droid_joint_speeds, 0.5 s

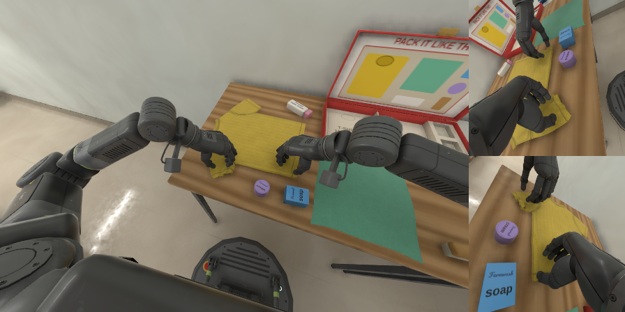R joints 81 49 -75 126 71 -62 17, 415 -71 34, 1 1 -100, 50 87 1, 34, tips 15 22 125, 21 71 126, 4 71 126, -12 71 122, -28 73 110. L joints 54 55 -43 134 76 -75 1, 375 137 39, 0 1 -100, -44 90 0, 30, tips 15 -25 124, 21 -71 125, 4 -71 125, -12 -71 122, -27 -74 109. Torso joints 186. Base. Camera 147 19 456, 53 16 -83, 24 -97 -4

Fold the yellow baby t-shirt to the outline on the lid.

[-0.02, -0.05, -0.03, 0.17, -0.50, -0.30, 0.89, 0.73, 0.000, 0.007, 0.000, 0.000, -0.008, 0.000, 0.000, -0.004, -0.001, 0.000, -0.006, 0.000, 0.000, -0.004, 0.000, -0.01, -0.01, 0.00, 0.15, -0.32, -0.11, 0.58, 0.80, 0.002, -0.009, 0.000, 0.000, 0.006, 0.000, 0.000, 0.005, 0.000, 0.000, 0.004, 0.000, 0.000, 0.004, 0.000, 0.001, 0.000, 0.000, 0.000]
